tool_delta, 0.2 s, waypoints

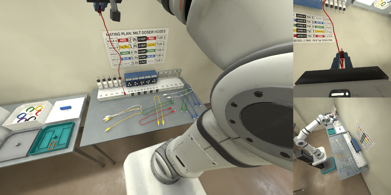R -181 36 509, -53 46 71, -81 -5 -58, 13. Base. Head -17 47. Camera 747, 0 73 68, 100 0 0

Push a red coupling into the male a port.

R500500500500500500487 B500500500 E500499
